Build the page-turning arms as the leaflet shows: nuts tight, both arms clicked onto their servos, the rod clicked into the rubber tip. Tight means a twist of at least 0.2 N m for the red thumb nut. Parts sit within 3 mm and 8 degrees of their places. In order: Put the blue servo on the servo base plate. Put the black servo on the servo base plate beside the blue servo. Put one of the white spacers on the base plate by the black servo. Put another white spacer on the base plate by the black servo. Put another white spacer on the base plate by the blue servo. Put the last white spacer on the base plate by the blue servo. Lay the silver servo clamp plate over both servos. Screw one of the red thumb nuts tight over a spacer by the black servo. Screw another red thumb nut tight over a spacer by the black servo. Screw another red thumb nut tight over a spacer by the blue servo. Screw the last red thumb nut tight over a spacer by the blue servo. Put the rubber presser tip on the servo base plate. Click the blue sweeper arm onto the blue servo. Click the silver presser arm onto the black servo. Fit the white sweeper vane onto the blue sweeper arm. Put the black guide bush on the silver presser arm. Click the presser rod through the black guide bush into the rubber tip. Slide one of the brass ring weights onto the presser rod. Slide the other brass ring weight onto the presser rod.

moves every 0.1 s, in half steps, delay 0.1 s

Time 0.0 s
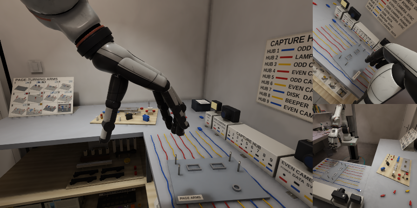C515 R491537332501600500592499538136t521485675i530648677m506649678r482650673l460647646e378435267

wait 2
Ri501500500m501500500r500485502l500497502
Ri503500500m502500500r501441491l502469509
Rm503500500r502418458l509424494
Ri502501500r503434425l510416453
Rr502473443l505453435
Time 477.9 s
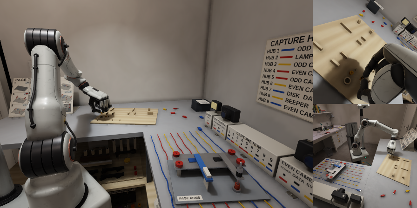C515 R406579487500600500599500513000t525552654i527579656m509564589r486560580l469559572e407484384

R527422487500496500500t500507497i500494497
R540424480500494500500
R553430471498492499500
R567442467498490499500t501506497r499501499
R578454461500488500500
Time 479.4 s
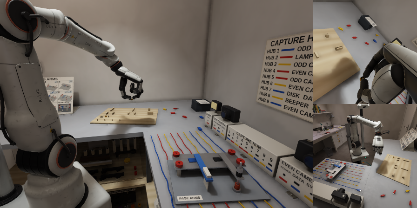C515 R466550458499600500590501543000t525552654i526579656m509564589r485561580l469559572e418475338

R595500438501486498500
R592500435501486498500
R569498448499490497500
R532498473
hold
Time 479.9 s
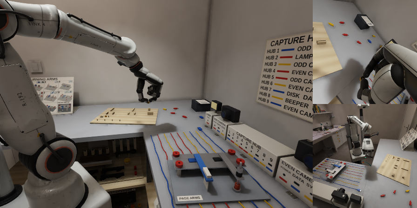C515 R491550441498600499584502555000t524552654i526579656m509564589r485561580l469559572e410476333

hold
Rt501504498i501496498
Rt501503499i501497499m500500501r500500501
Rm500499503r500499502l501500502
R500500500r500499502l501499502
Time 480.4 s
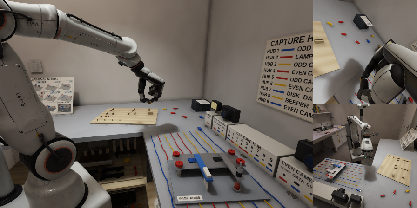C515 R491550441499600499584501555000t525552655i526579656m509564589r485561580l469559572e410476333

Rm500499503r500499502l501499502
R500500500
hold
hold
R534500468502494501500
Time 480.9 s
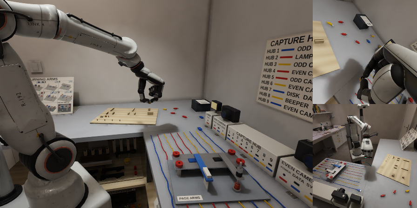C515 R491551441499600499584501555000t525552655i526579657m509563593r486559583l469558575e410476333

R570500437501486503500
R585498422499484502500i500496498
R580498422499486502500t500504498m500501499r500501499
R576498418499486502500i500495497m500501498r500501498l500501499
R572498416497484501500t500505498i501495497m500501497r500501497l500501498
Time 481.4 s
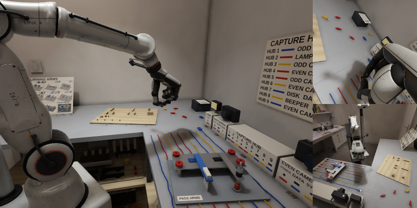C515 R509551424497600498576503564000t525552655i526579657m509563592r486560582l469558575e407476337

R569498414496484500500t500506498i501494497
R568498411496486500500t501506497r500501498
R564500409496486500500t501507497i501493497m500500499
R561500408495484502500
R558500404495484502500
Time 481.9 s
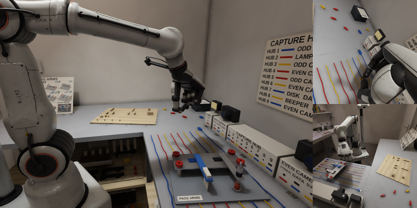C515 R528551400496600495566506575000t525552655i526579657m509564589r486561580l469559573e412475345

R554500404495486502500
R551500405494486504500
R554500404494486504500
R554500404492486503500
R550502407493486501500
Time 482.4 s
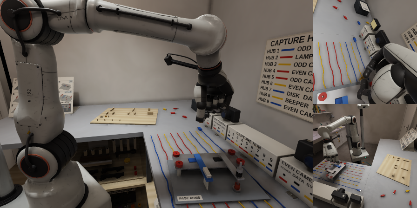C515 R543551373495599491555510583000t525552655i526579657m509564589r486561580l469559573e428475347

R547504412495486502500
R546508415494488504500
R540512422494488504500
R536518429495490502500
R534526439496490500500
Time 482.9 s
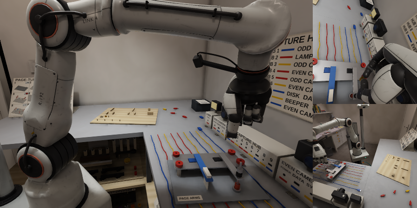C515 R556553350494599487543514589000t525552655i526579657m509564589r486561580l469559573e446479343

R529532448496492500500
R519540463496494500500
R509542478
R502528492
hold
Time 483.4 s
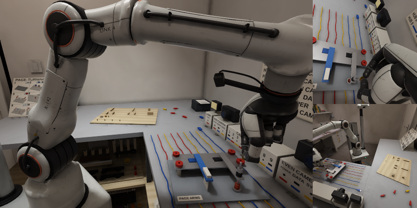C515 R562563338494599484538517591000t525552655i526579657m509564589r486561580l469559573e457483339

hold
Rt501505497i501495497l500501499
Rt501503498i501497498m500500501l501500500
Rm500499502r500499502l501499502
Rm500499503
R497498501t500504499m500499503r500499502l501499502
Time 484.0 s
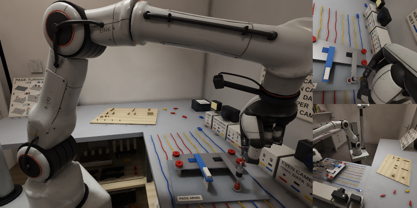C515 R562563339495599484538517591000t525552655i526579657m509563590r486561580l469559573e457483339

hold
hold
R496502503508500502500
R495506504516500504500
R495510504521502504500r500500501
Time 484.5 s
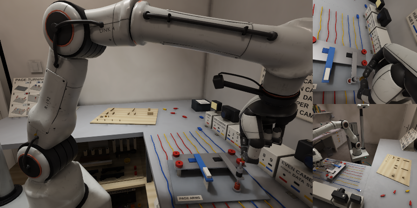C515 R562563339494599486538515591000t525552655i526579657m509562593r486560582l469558575e457483338

R495508504519502503500t500504498i500496498r499500500
R496504503513500502500t501505497i501495497m500501498r499501498l500501499
Rt500503498i500497498r500501498
Rm500501500r501500500l501500500
Rm500500502r500499501
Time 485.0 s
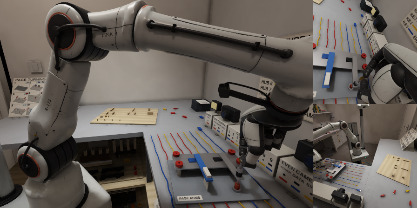C515 R561565341492600499538504592000t525552655i526579656m509563591r485560581l469559574e460485336

R497500501l501499501
R497502501
R499504502497500501500
R501504503
R501504503
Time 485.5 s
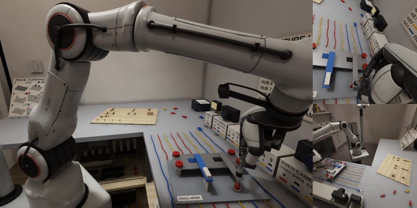C515 R561566341491600499539505592000t524552655i526579656m509563593r486559582l469557575e460485336

R501504503
R501504503
R499506502
R497508501
R496506500
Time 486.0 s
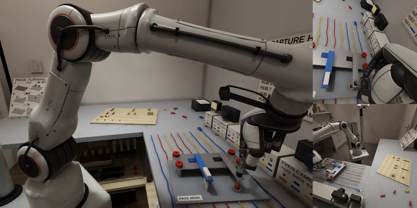C515 R562568341491600498539505592000t524552655i526579656m509563593r486559582l469557575e460485336

hold
hold
hold
R500512500
R500524500
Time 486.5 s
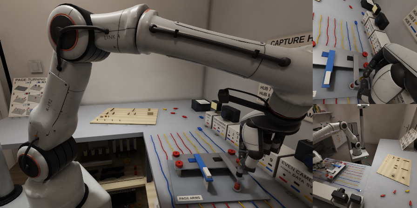C515 R562569341491600498539505592000t524552655i526579656m509563593r486559582l469557575e460485336

R497520501
hold
Rt501504498r500500501l500500501
Rt501505498i501496499r500501500l500501500
Rm500500498r500501498l500501499
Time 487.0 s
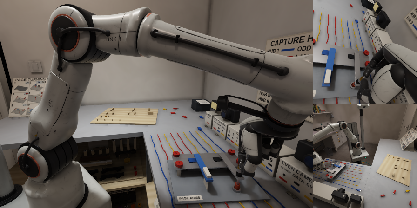C515 R562572341491600498539505592000t524552655i526579656m509563593r486559583l469557575e461486336

Rt500503499i500497499m500500499r500500499
Rt500501500i500500499m500500501r500499501l500499500
Rt500499500i500501500m500500501
Rt500498500i500502500
Rt500497500i499503500
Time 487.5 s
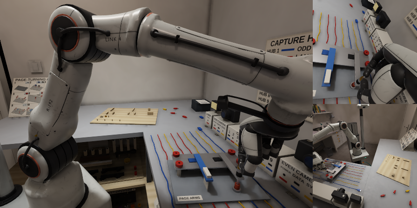C515 R561572341491600498539505592000t524552655i526580656m509563593r486559583l469557575e461486336

Rt500497500i499503500
Rt500493500i499508500m500500503r500499503l501500502
Rr500498507
Rm500497506l502497505
Rt500499500i500502501m500500508r500499506l501497505
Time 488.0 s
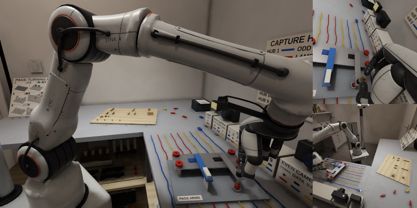C515 R561573341491600498539505592011t524544655i525589656m509563596r486557588l469557577e461486336

Rm500500508r500500503l501498504
Rm500500503r500500503l500500502
Rm499500502l500501502
hold
Rm500500502l501501502
hold
Rl500500501
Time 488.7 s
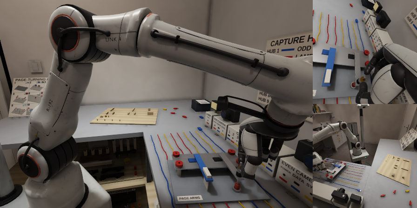C515 R561572341491600498539505592011t524544655i525590657m509562605r486557594l470555584e461486336

R500488500
R500466500
R492450507
R479444519
R464452535
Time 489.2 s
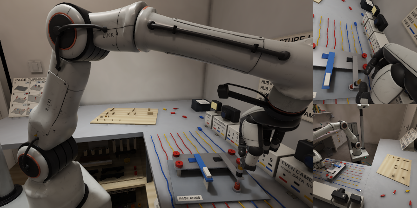C515 R561565342491600498539505592011t524544655i525590657m509561605r486557594l469555584e460485336

R447470556
R433488569
R427500573500500500500
R423504575
R421506579501500498500
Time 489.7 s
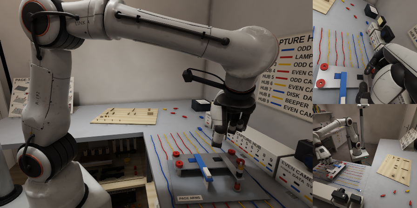C515 R542561360492600497539505592011t524544655i525590657m509561605r486557594l469555584e438477344

R424506578
R425508576
R422508577
R422508577503500499500
R424508578
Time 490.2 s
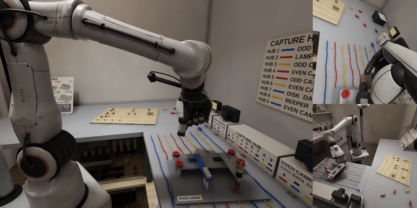C515 R523563380493600497539505592011t524544655i525590657m509561605r486557594l469555584e421475347

R425508576
R425508576
R425508576503500499500
R425508576
R425508576503498499500
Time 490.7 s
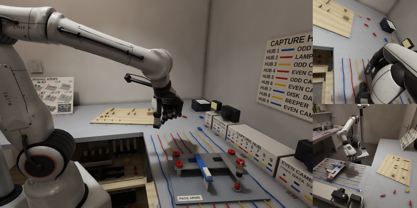C515 R503565401495600498539504592011t524544655i525590657m509561605r486557594l469555584e402477343

R425508576
R425508576503500499500
R424508578
R424508578503500499500
R425508576
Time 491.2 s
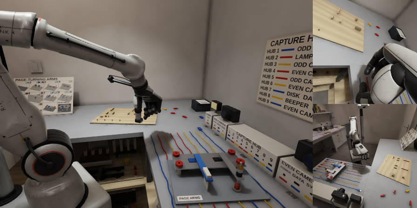C515 R482568422496600497539504592011t524544655i525590657m509561605r486557594l469555584e396479330

R427506577505500498500
R426506579
R425508576503500499500
R424508578
R426508579
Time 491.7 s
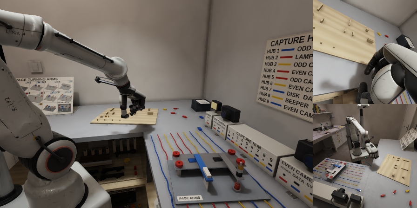C515 R461570443498600498539503592011t524544655i525590657m509561605r486557594l469555584e406479323

R426508579504500500500
R426508579
R426506579503498499500
R426508579
R426508579
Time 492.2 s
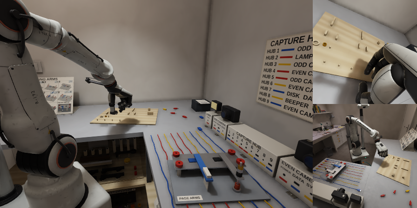C515 R440573465499600498539502592011t524544655i525590657m509561605r486557594l469555584e417476334

R426508579503500499500
R429508578
R433510574
R438514569
R444520561
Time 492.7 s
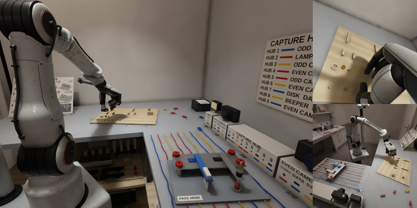C515 R420576485500600498539502592011t524544655i525590657m509561605r486557594l469555584e419475355

R455528549504500500500
R468538535
R482534522
R495518509
R502502501
